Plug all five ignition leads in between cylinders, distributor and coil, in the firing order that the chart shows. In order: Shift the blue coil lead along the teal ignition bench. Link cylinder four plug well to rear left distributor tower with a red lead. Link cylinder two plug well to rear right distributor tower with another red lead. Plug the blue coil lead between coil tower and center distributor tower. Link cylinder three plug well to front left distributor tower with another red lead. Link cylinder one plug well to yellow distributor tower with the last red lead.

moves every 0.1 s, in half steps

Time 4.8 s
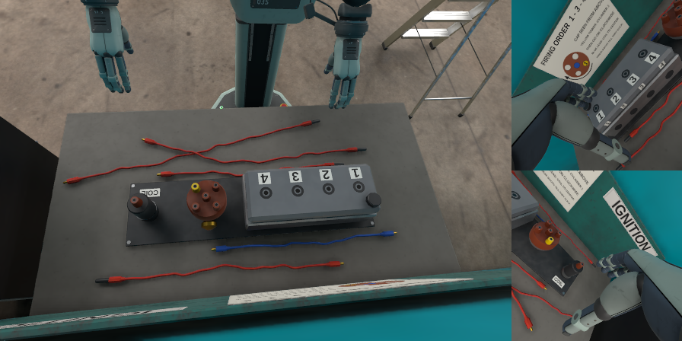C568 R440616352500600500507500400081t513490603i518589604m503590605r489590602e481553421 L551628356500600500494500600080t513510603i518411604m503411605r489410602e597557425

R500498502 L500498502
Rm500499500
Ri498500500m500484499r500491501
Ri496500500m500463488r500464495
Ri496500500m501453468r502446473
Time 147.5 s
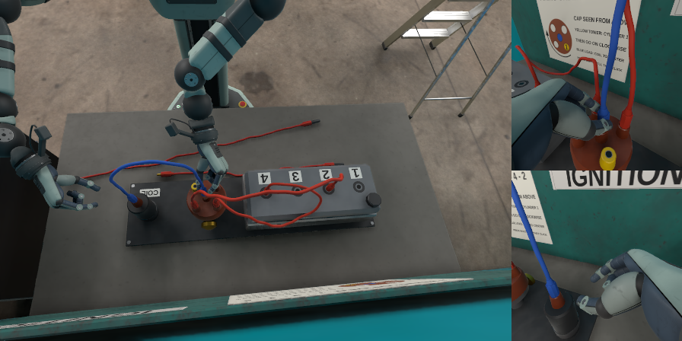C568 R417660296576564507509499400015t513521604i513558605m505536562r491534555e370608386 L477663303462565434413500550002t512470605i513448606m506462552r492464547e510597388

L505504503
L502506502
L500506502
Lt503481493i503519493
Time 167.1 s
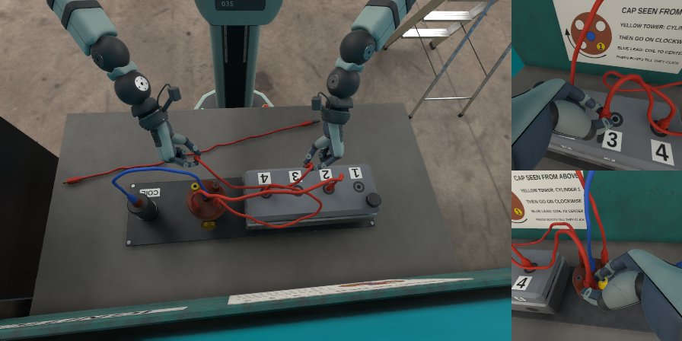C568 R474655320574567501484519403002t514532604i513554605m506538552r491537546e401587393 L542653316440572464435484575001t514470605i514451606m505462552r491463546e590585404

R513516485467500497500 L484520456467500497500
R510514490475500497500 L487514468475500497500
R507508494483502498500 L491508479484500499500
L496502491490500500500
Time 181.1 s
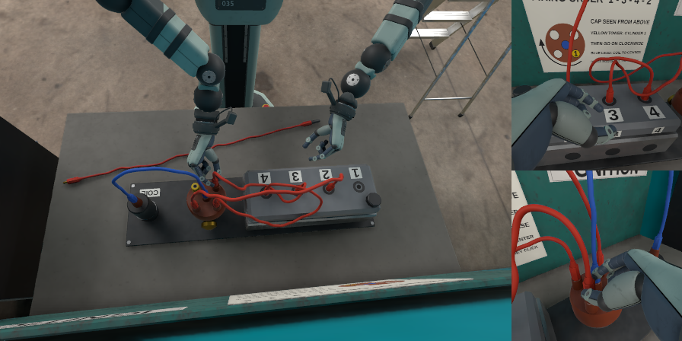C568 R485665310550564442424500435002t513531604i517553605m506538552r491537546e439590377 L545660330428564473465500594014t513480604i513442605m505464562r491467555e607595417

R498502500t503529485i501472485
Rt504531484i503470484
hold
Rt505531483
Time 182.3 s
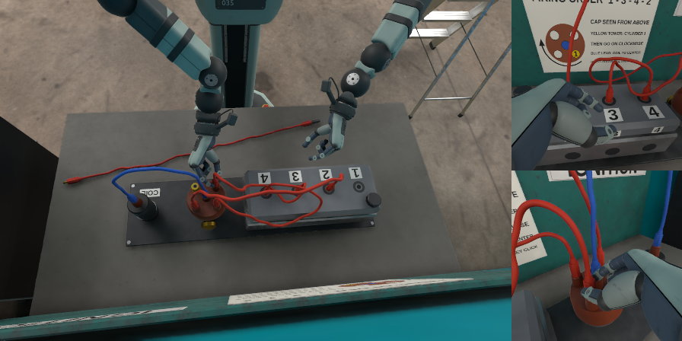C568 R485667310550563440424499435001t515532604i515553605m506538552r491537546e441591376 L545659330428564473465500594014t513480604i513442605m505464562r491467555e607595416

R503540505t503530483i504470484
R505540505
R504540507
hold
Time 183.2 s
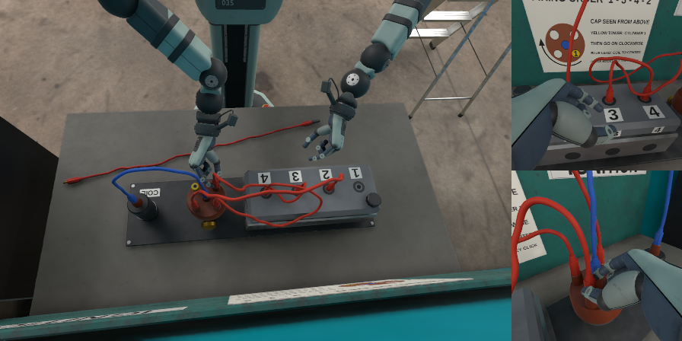C568 R485667310549564441424499435000t514533603i515554605m506538552r491537546e441592376 L545660329428564473465500594014t513480604i513442605m505464562r491467555e607595416

hold
hold
Rt506530483i505470485
Rt506527486i504473488
R498496502t505520491i503480493m500501499r500500499
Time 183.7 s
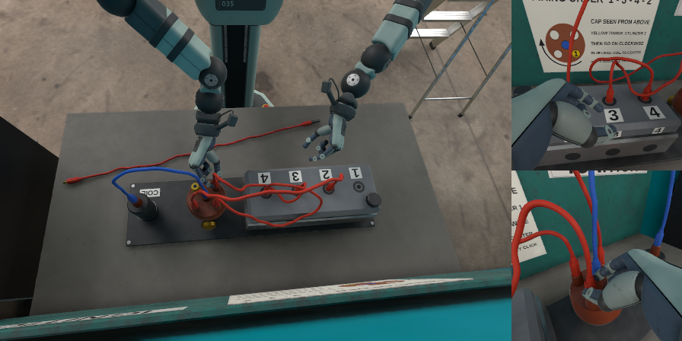C568 R485667310549565442424500435001t512533603i513554605m506538552r491537546e440591377 L545660329428564473465500594014t513480604i513442605m505464562r491467555e607595417

Rt504514495i502486496
R500494502t504516494i502484495
R500494502t504520491i501481492m500500501r500500501
Rt505523489i503478491
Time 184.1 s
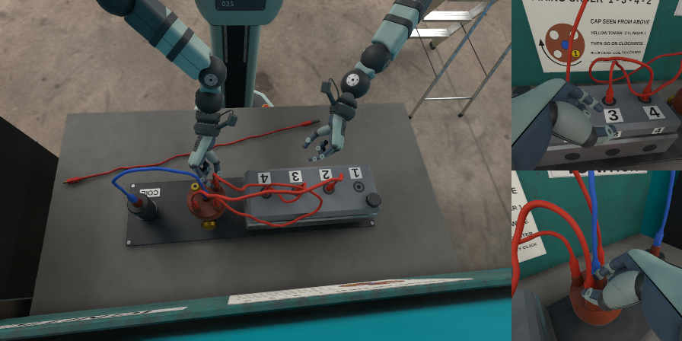C568 R485667310549565442424500435002t512532604i513554605m506539551r491537546e440591377 L545660329428564473465500594014t513480604i513442605m505464562r491467555e607595417

Rt506526487i504475489m500499501
R498496502t507529484i503472486
hold
Rt508528485
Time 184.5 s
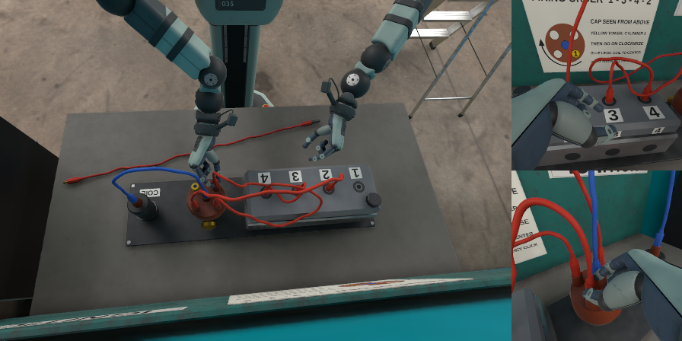C568 R485666310550565442424500435001t511533604i513554605m506538552r491537547e440591377 L545660329428564473465500594014t513480604i513442605m505464562r491467555e607595417

Ri505473487
hold
hold
R498498502
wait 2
Rt507522489i504479491
Rt502508497i501493498
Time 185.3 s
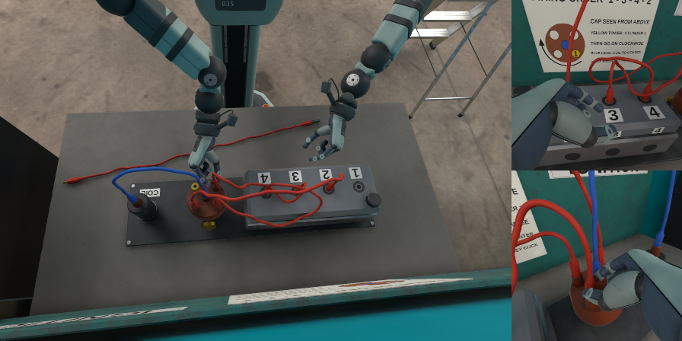C568 R485666310550565442424500435001t512533604i514554605m506538552r491537547e440591377 L545660329428564473465500594014t513480604i513442605m505464562r491467555e607595417

Rt500499500i499500500
Ri498500500
Rt500499500i499500500
Ri500500499
Rt501498500i500502500
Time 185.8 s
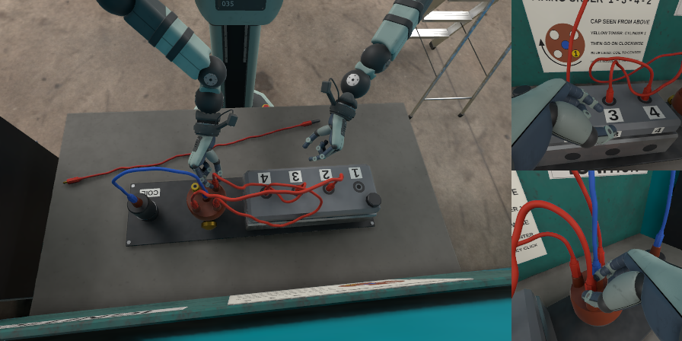C568 R485666310550564442424500435005t511530604i513557605m506538552r491537547e440590377 L545660329428564473465500594014t513480604i513442605m505464562r491467555e607595417

Rt501492500i500506500m500499503r500499502
Rt502489500i500506500m500500505r500498505
Rt501492500i500503500m500500506r500498505
Ri500499500m500500505r500498506
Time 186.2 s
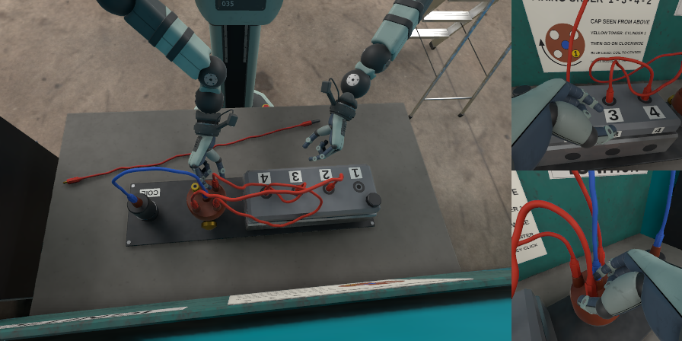C568 R485666310550564442424500435017t512521604i513562605m506537558r491534551e440590377 L545660329428564473465500594014t513480604i513442605m505464562r491467555e607595417

Rm500500504
Ri500497500m500499504r500500503
R495496505 L501500504502500498500
R492492510 L503504505503500493500
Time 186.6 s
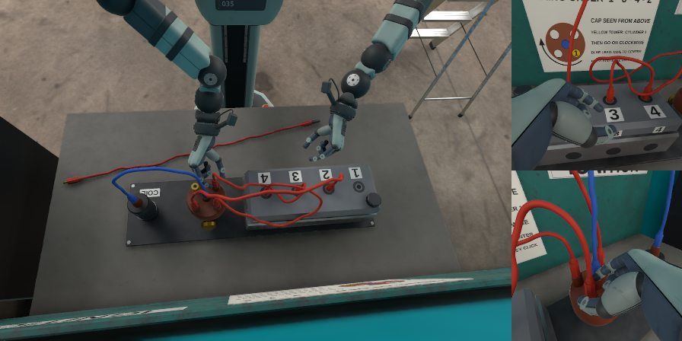C568 R485666310550565442424500435015t512520604i513559605m506536562r491534555e440590377 L546660330429565474465499594014t513480604i513442605m505464562r491467555e607595417

R485484518 L506508511505500485500
R477478525 L511512514506502478500
R464480530501496504500 L514514515507502476500
R453486531503492512500 L514516515509500474500
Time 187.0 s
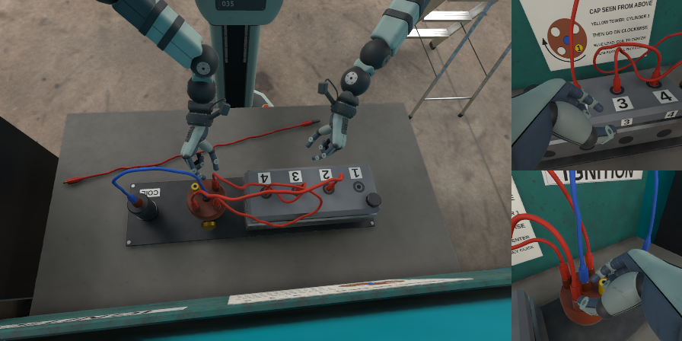C568 R479663315549566443425499434015t512520604i513559605m506536562r491534555e436586379 L549664332439576478466500594014t513480604i513442605m505464562r491467555e605591416

R445498520504488520500 L514516515511500473500
R442510508508486527500 L516518515511500473500
R441518501509484531500 L516520515509500474500
R442520498509482531500 L516518515508500472500
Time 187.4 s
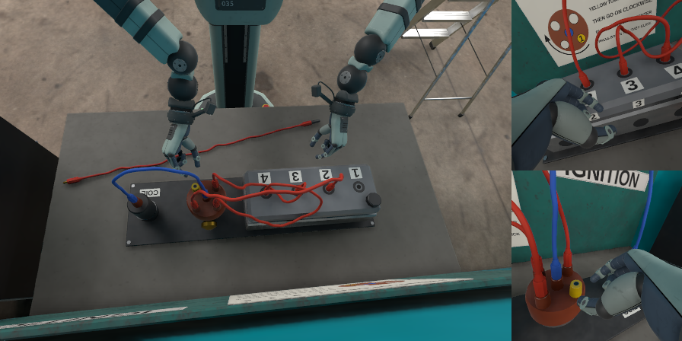C568 R467665317541577452434489426015t512520604i513559605m506536562r491534555e427583382 L553668335455588483466501594014t513480604i513442605m505464562r491467555e601586414

R442520498509482533500 L516516517510500471500
R441520501509482533500 L514518517511500473500
R440520499509482533500 L514518517509502474500
R442520498509480533500 L516518515509502474500
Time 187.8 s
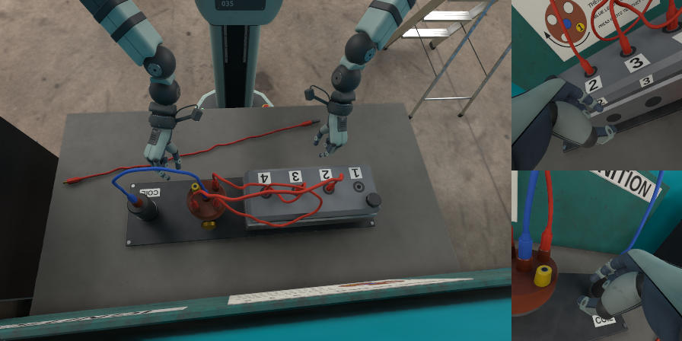C568 R455670316527588462448480417015t512520604i513559605m506536562r491534555e420583385 L556673338473596490467501594014t513480604i513442605m505464562r491467555e594582411

R442522498509480533500 L516518515509500474500
R442522498507482533500 L516518515509500474500
R444522498507482533500e480506504 L515520521509500474500
R445520500509482533500 L516520527511500473500
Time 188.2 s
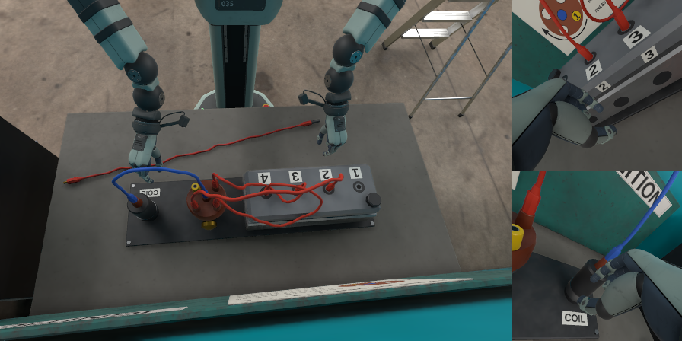C568 R443675316511595470465475410015t512520604i513559605m506536562r491534555e416583386 L560677342491600496467501594014t513480604i513442605m505464562r491467555e587579406

R443522500509482533500 L514520534511500473500
R445522500509482533500 L512520538509500474500
R445522500509482533500 L513520540508502472500
R445522500509480533500 L513520540511502473500
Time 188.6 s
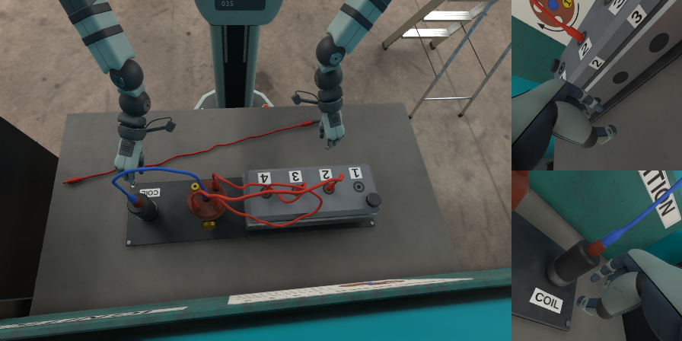C568 R430680316491597477484476404015t512520604i513559605m506536562r491534555e415584387 L564682350511599503468501595014t513480604i513442605m505464562r491467555e578577402

R445524500509480533500 L514520538511500473500
R445524500509482533500 L515522540509500474500e453514471
R445522500509482533500 L515522540509500474500e450518470
R445522502509482533500 L513522540509500474500e446520469
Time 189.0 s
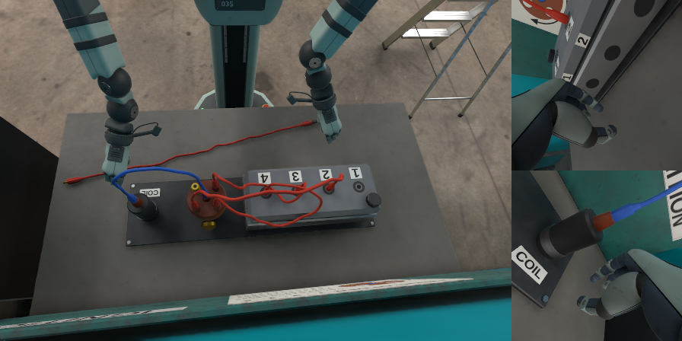C568 R418685315472594481502481402015t512520604i513559605m506536562r491534555e415585386 L567686358529595510468500595014t513480604i513442605m505464562r491467555e568579396

R445524502507482531500 L515520540508500472500e442526468
R445524500507482531500 L513522540509502474500
R445524500509482533500 L513522540511502473500
R447522501509482533500 L515522540511500473500
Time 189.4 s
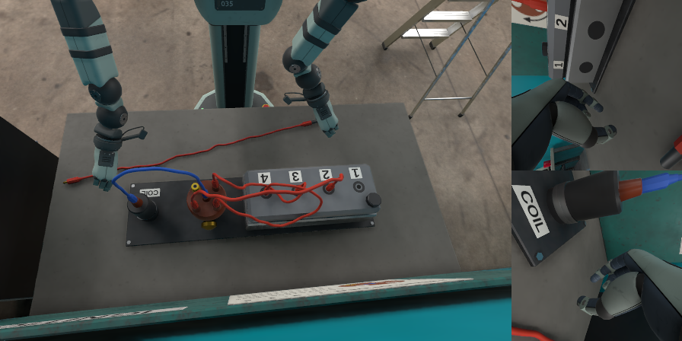C568 R405690315453586481519489402015t512520604i513559605m506536562r491534555e416588383 L570691366547587515469500595014t513480604i513442605m505464562r491467555e556585390

R449522501509482531500 L515522540509500474500
R453520502508484529500 L514520536507500476500
R464516502505488523500 L510514528506500482500
R476510501503492514500 L506508519504500489500
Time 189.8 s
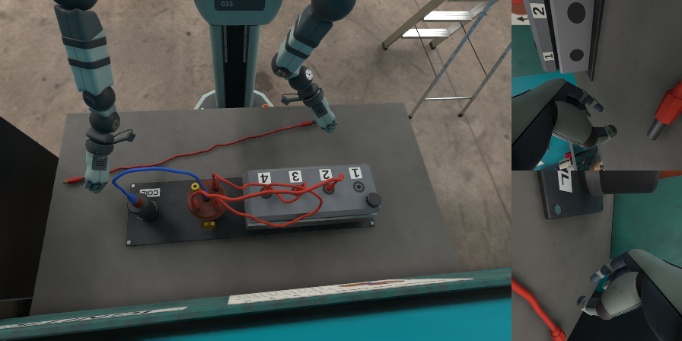C568 R396694315440578480530498405015t512520604i513559605m506536562r491534555e418592380 L573694372560578520469500595014t513480604i513442605m505464562r491467555e545593386

R490504502501496506500 L505504511
L503502505500500498500
hold
hold
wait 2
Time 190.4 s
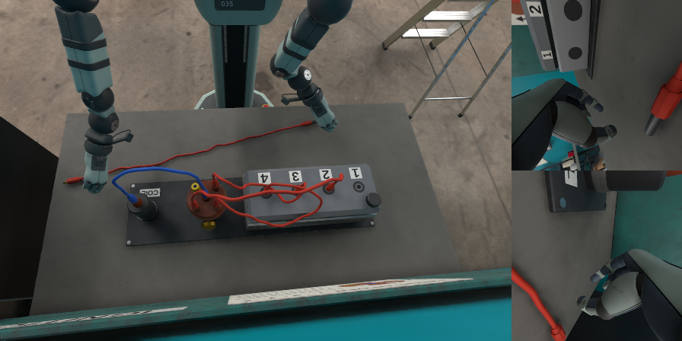C568 R395695314439577479531499405015t512520604i513559605m506536562r491534555e418593380 L573695373561577520469500595014t513480604i513442605m505464562r491467555e544595385

hold
R503496503 L503500503
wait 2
R502498502
hold
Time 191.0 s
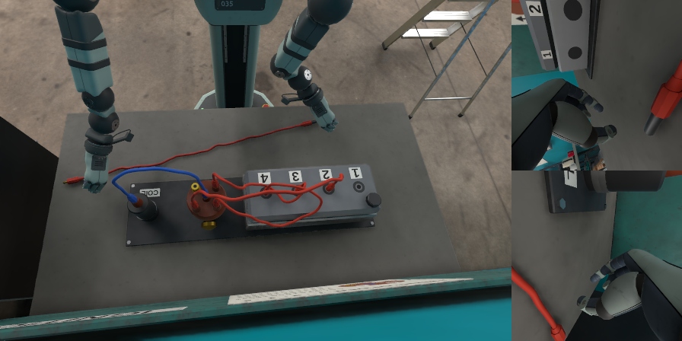C568 R395695315439577479531499405015t512520604i513559605m506536562r491534555e418593380 L574695373561577520469500595014t513480604i513442605m505464562r491467555e544595385

B498496500
B494485499
B488471499
B485461499
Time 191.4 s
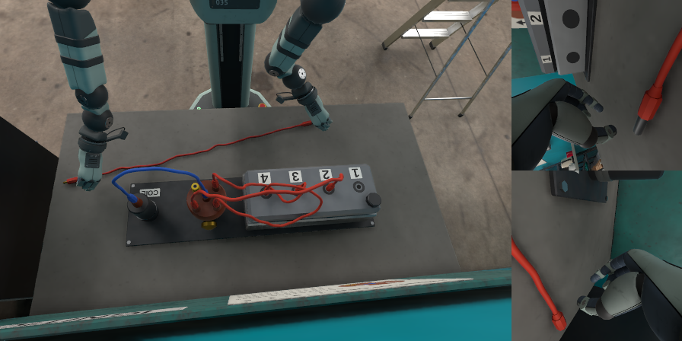C568 R389694317439576480531500405015t512520604i513559605m506536562r491534555e413593382 L567695375560577520469500595014t513480604i513442605m505464562r491467555e538595387

B485462499
R495500503500500500500 B489473499
hold
hold
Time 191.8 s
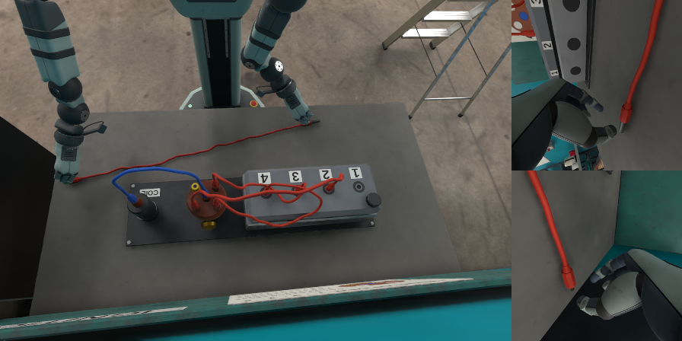C568 R375695321440577480531499405015t512520604i513559605m506536562r491534555e400593386 L554694379562576519470501595014t513480604i513442605m505464562r491467555e526595391

hold
hold
hold
hold
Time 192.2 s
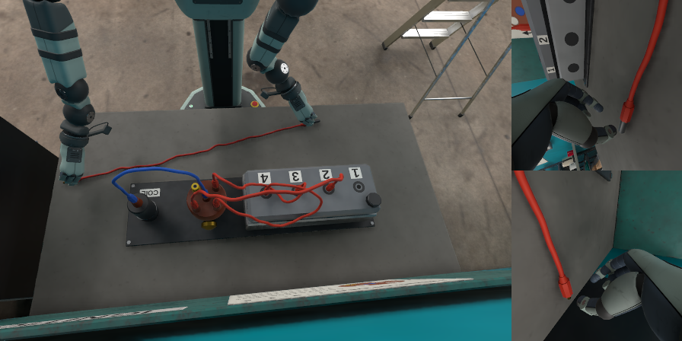C568 R378694320439577480531500405015t512520604i513559605m506536562r491534555e401593385 L556695378561577519469500595014t513480604i513442605m505464562r491467555e526595390

L497498503
hold
hold
hold
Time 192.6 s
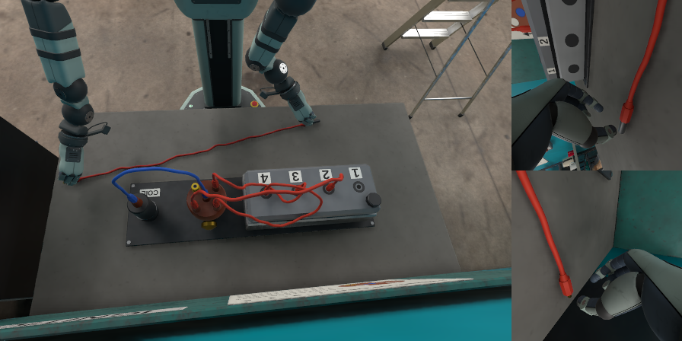C568 R378694320439577480531500405015t512520604i513559605m506536562r491534555e401593385 L556695378561577520469500595014t513480604i513442605m505464562r491467555e526595390

R501506504 L498508502
R499514506 L497516503500502500500
R500524508500498500500 L498526502
R501526506 L500530502
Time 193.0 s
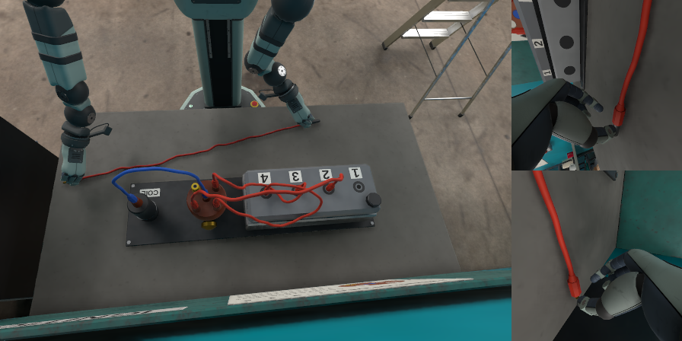C568 R377698321439577479532500405015t512520604i513559605m506536562r491534555e401595385 L556699378561577519470500595014t513480604i513442605m505464562r491467555e525598389

R501526506 L500530502
R503522503 L500524502
R503516503 L501518504
R502510502 L501512504
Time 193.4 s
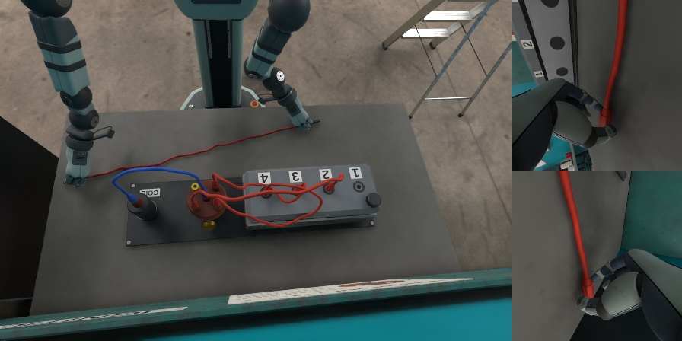C568 R378703321439577479532500405015t512520604i513559605m506536562r491534555e401600383 L555704378561577519470500595014t513480604i513442605m505464562r491467555e524603388

hold
L502502502
Ri500498500
Rt501508499i501491498m500500499r500500499
Rt501500501i499500500m499501500r500500501
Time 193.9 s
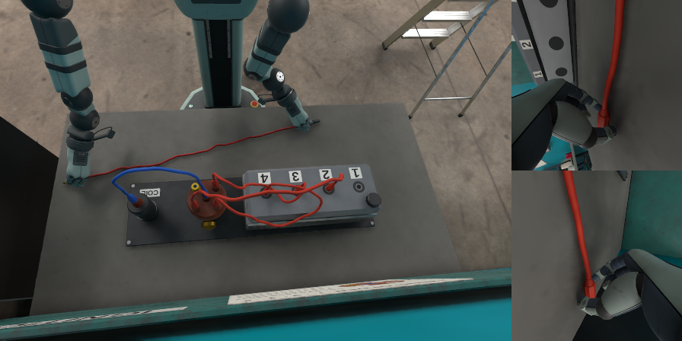C568 R378703321439577479532500405013t512521604i513556605m506536562r491534555e401600383 L555704378561577519470500595014t512480604i513442605m505464562r491467555e524604388

R502500502t500499501
R502502502i499504501r500500501 Lt501499501
Rt500497500
Rt501497500 Lt502499501
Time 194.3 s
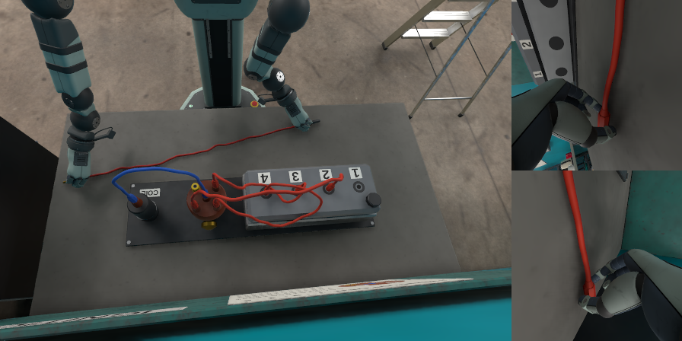C568 R378704321439577479532499405014t511521604i512558605m505537562r491534556e401601383 L555704378561577519470500595014t512479605i513442605m505464562r491467555e524604388

Rt502497500
Ri500501500 L503502503500500500500t502500500
Rt502501501i500498500 Lt502496500i500502500
Rt501504500i500495500 Lt501493499i500505500
hold
Rt501506500i500494500 Lt501493500i500506500
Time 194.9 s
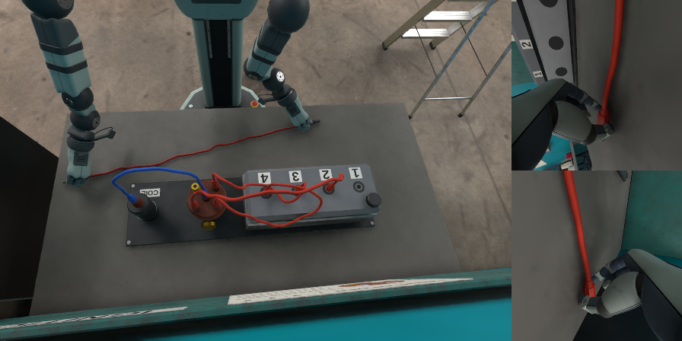C568 R378703321439577479532499405011t511522604i512555606m505537562r491534556e401601383 L556704378561577519470500595008t512475605i512444606m505464562r491467555e524604388

Ri501494500 L500502502i501506500
R499502504t501504500i501493500 Lt501496500i501507500
Rt501505500i501492499 Lt501499499i501508499
Rt501502500i501495499 L501502504t502491497i502510497
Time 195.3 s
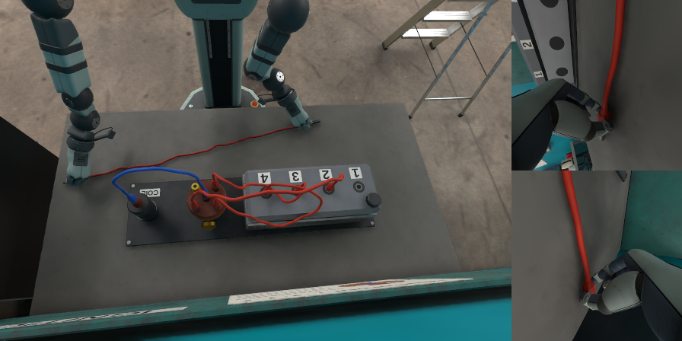C568 R378703321439577479532499405006t512526605i513552607m505537562r491534556e401601383 L556704378562577519470501595004t512472605i513447607m505464562r491467555e524604388

Rt502514496i503484494m500500499r500500498 Lt503479492i504522491m500500498r500499498
Rt504526488i506472486m500500497 Lt504468484i506531483m500500497r500500497
Rt505534482i507466479r500500497 Lt504466482i507533480
Ri507467480m500500497 Lm500500497r500500498
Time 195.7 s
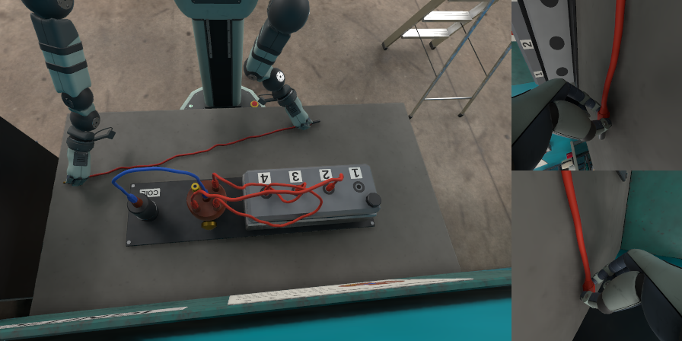C568 R378703321439576479532499405003t512528604i513550606m505537560r491534554e401601383 L556704378562577519470501595000t512467603i513450605m505464560r491466552e524604388

Ri508466479m501500497r500500498 Lt505470484m500500497r500500498
Rr500500498 Lr500500498
Rm500500497r500500498 Li507531481m500500497r500500498
hold
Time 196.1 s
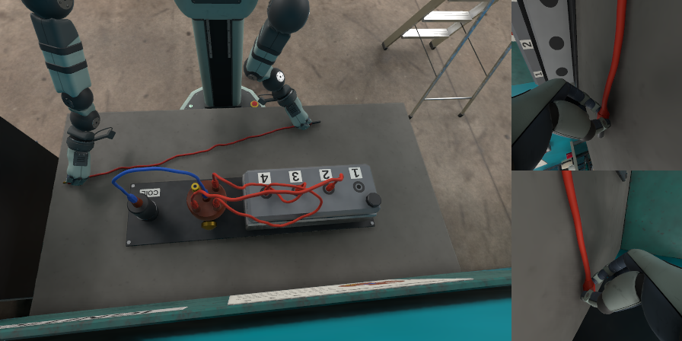C568 R378703321439577479532499405003t512529604i513550606m505537557r491534551e401601383 L556704378561577519470500595000t511467604i513451605m505463556r491466550e524604388

Rm500500498r500500498 Lt507470483m500500497r500499498
Rm500500498r500501498
hold
Rm500500498r500501498 Lm500499499r500499499
hold
R501502504 L501500504
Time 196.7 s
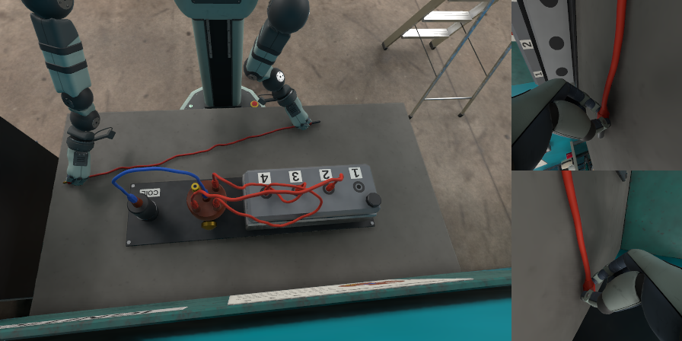C568 R378703321439577479532499405003t512529604i513550606m505537554r491535548e401601383 L556704378561577519470500595000t511467604i513450605m506463553r491465548e524604388

R501492506 L498490502
R503478505 L498478502
R505456503502502498500t505530485i507468482m500500499r500501499 L498458500498500502500t505477489i505526487m500500499r500499499
R505442503503504493500t504522491i505475488 L498444500498500509500t504484493i503518492
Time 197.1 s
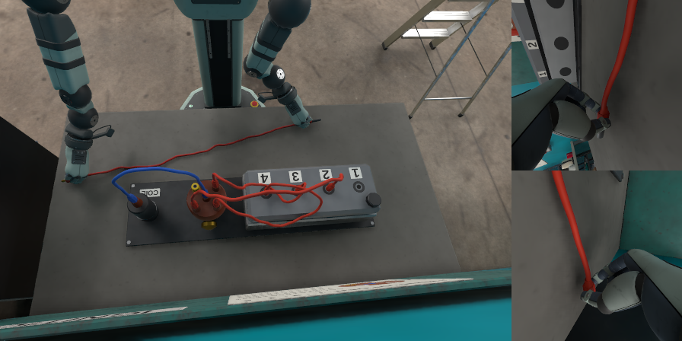C568 R378700321440577480531500405003t512528604i513550606m505537553r491536547e401597384 L555700378561577519470500595000t511467604i513451605m506462553r491464547e524600389

R505440503503506485500t502515495i503482493m500501499r500501499 L500442502498498517500t504487495i502515494
R502444502505508476500 L503446503495496524500i502516494
R500450500506512470500t502516494 L503452503494494530500
R498452500507512466500 L504456501493494534500e601432550
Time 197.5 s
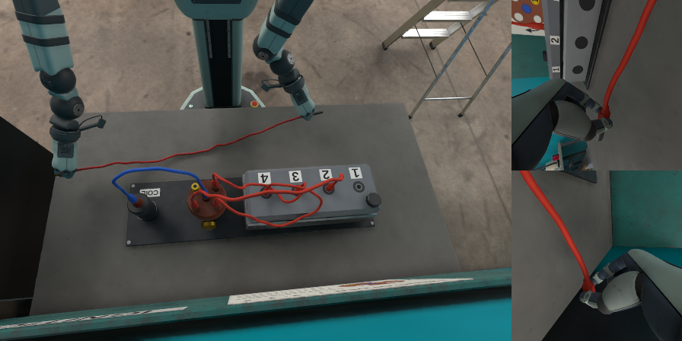C568 R379689321451586486525499403005t512527604i513550606m505538552r491536547e397587390 L555689378548586518468498595000t513469604i513450605m506462552r491464547e536583396

R498454500506512464500 L504458501493494534500e611442560
R502454500506514464500 L507458503493496534500e613452569
R510456500507514466500 L513460501493496534500
R520456500507514466500 L520462500492494537500
